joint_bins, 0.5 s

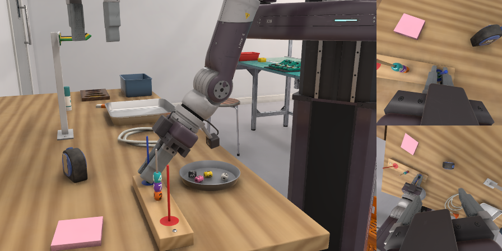R joints 21 24 23 88 0 44 -21, 452 -341 317, 0 0 -100, 0 -100 0, 94. L joints -49 73 29 59 23 -22 -11, 451 -214 45, 51 -37 -77, -59 -81 0, 15. Torso joints 840. Camera 960 262 344, -78 -57 -28, -59 81 -1

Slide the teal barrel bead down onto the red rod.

128 128 128 128 128 128 128 255 127 123 132 132 126 125 131 108 128
